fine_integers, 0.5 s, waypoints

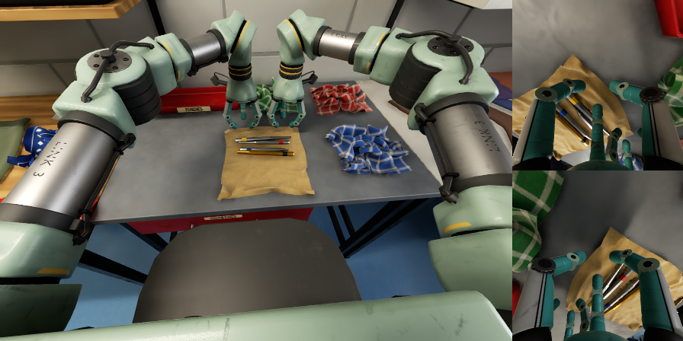R 610 -140 818, 0 0 -100, -100 7 0, 41, tips 0 -29 147, 25 14 147, -25 14 147. L 616 -7 817, 0 0 -100, 100 -6 0, 42, tips 0 29 147, 25 -15 147, -25 -15 146. Base. Head -5 51. Camera 102 -7 1207, 62 -5 -78, -8 -100 0
60981,-13991,81766,21460,-22943,16,4143,0,-2860,14658,2479,1448,14666,-2505,1428,14654,61583,-704,81717,-22859,-21528,-19,4194,0,2878,14657,2518,-1452,14652,-2509,-1466,14649,0,0,0,-817,8970

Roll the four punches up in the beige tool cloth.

61126,-13999,79490,21455,-22951,20,4169,0,-2828,14655,2418,1404,14659,-2521,1426,14648,61719,-673,79476,-22862,-21531,-25,4212,0,2888,14656,2534,-1451,14646,-2525,-1464,14644,-8,11,0,-817,8969
